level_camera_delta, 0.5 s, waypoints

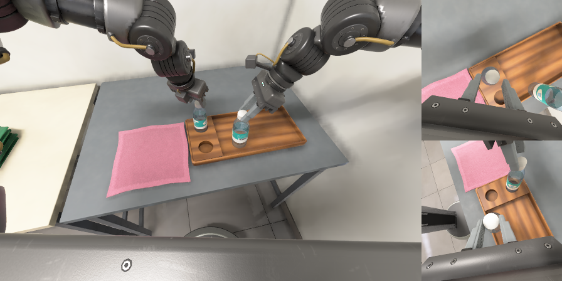R 104 356 356, -48 88 -1, -3 0 100, 31. L -50 385 445, 20 91 36, 88 0 -47, 44. Base. Camera 571, 0 81 58, 100 0 0

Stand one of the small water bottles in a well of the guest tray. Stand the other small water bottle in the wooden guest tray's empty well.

R406504500500500500493 L418504459499527500500 B500500500
